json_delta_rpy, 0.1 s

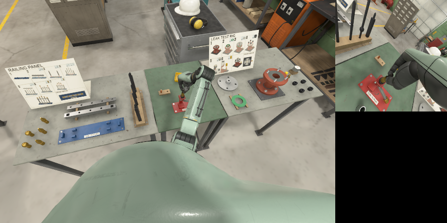R 657 -261 1060, 0 -1 -100, 96 27 0, 0, tips 19 43 148, 22 68 150, 8 54 76, -13 52 67. Base. Camera 96 -17 1791, 50 -13 -86, -24 -97 0

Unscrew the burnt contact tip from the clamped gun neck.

{"arm": {"position": {"x": -0.2, "y": 0.4, "z": -0.9}, "rotation": {"roll": 0.3, "pitch": 0.2, "yaw": 8.2}}}
